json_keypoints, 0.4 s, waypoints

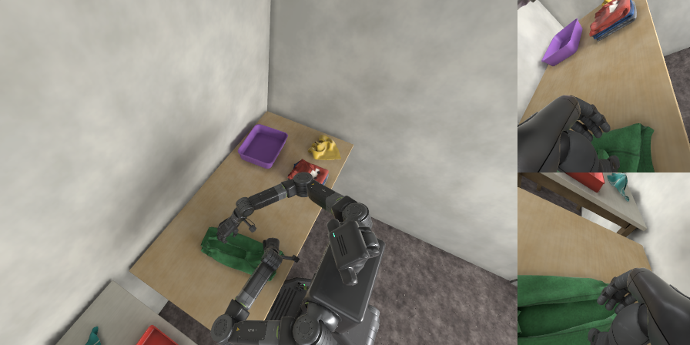R 504 -24 107, 0 0 -100, 48 87 0, 34, tips 15 22 124, 21 71 125, 4 71 125, -13 72 122, -27 73 109. L 278 -72 97, 0 0 -100, -43 90 0, 34, tips 15 -22 124, 21 -71 125, 4 -71 125, -13 -72 122, -28 -74 109. Base. Camera 109 382 1383, 30 -52 -80, -87 -49 0
{"right": {"points": [503.5, -23.3, 226.8, 491.0, -47.1, 106.7, 517.1, 0.1, 106.8], "thumb": [14.7, 22.3, 124.4], "index": [21.0, 71.2, 125.4], "middle": [3.9, 71.2, 125.1], "ring": [-12.9, 72.0, 121.6], "little": [-27.5, 73.4, 109.5]}, "left": {"points": [278.4, -71.3, 217.4, 266.4, -47.4, 97.4, 289.8, -96.0, 97.5], "thumb": [15.1, -22.4, 124.3], "index": [21.1, -71.4, 125.4], "middle": [4.2, -71.3, 125.2], "ring": [-12.7, -71.8, 121.8], "little": [-27.5, -73.7, 108.9]}, "base": [0.0, 0.0, 0.000]}

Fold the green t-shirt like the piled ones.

{"right": {"points": [357.5, -90.3, 230.3, 340.7, -111.0, 110.2, 375.1, -69.2, 110.4], "thumb": [14.9, 22.0, 124.4], "index": [20.9, 71.3, 125.3], "middle": [3.9, 71.3, 125.1], "ring": [-12.8, 72.1, 121.6], "little": [-27.4, 73.6, 109.5]}, "left": {"points": [261.2, 4.4, 212.4, 240.8, 21.7, 92.3, 281.8, -13.7, 92.5], "thumb": [15.3, -22.2, 124.3], "index": [21.1, -71.5, 125.4], "middle": [4.2, -71.4, 125.1], "ring": [-12.7, -71.9, 121.7], "little": [-27.5, -73.9, 108.9]}, "base": [-0.1, 0.0, 0.000]}
